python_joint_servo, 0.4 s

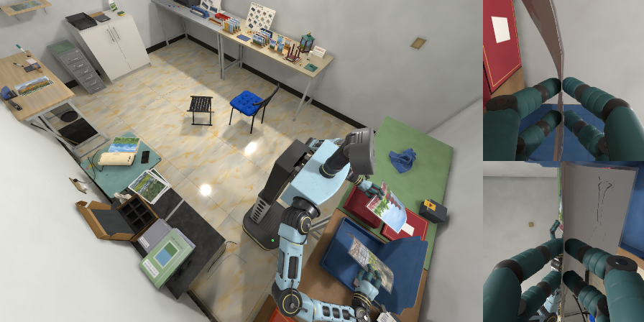R joints 49 58 -65 93 -30 53 -93, 482 -106 303, 6 97 -23, -1 -23 -97, 0, tips 18 -7 132, 19 8 133, -19 7 133, -19 -9 132. L joints -42 18 17 117 -7 12 -149, 427 371 217, 100 0 -3, 3 0 100, 0, tips 19 6 133, 19 -9 132, -19 -9 132, -19 5 132. Torso joints 829. Base. Camera -18 -513 1224, -31 41 -86, 75 66 4
right.servo_j([0.852, 1.021, -1.142, 1.630, -0.522, 0.929, -1.629])
right.gripper.move(0.000)
right.move_thumb(0.018, -0.007, 0.132)
right.move_index(0.019, 0.008, 0.133)
right.move_middle(-0.019, 0.007, 0.133)
right.move_ring(-0.019, -0.009, 0.132)
left.servo_j([-0.742, 0.310, 0.291, 2.043, -0.115, 0.205, -2.606])
left.gripper.move(0.000)
left.move_thumb(0.019, 0.006, 0.133)
left.move_index(0.019, -0.009, 0.132)
left.move_middle(-0.019, -0.009, 0.132)
left.move_ring(-0.019, 0.005, 0.132)
torso.move(0.829)
base.move(0.000, 0.000, 0.000)

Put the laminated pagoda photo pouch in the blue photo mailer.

right.servo_j([0.876, 0.724, -1.187, 1.305, -0.580, 1.039, -1.716])
right.move_thumb(0.018, 0.022, 0.114)
right.move_index(0.019, -0.031, 0.103)
right.move_middle(-0.019, -0.035, 0.102)
right.move_ring(-0.019, 0.031, 0.103)
left.servo_j([-0.743, 0.309, 0.292, 2.043, -0.115, 0.208, -2.606])
left.move_thumb(0.019, -0.022, 0.114)
left.move_index(0.019, 0.028, 0.105)
left.move_middle(-0.019, 0.029, 0.105)
left.move_ring(-0.019, -0.030, 0.104)
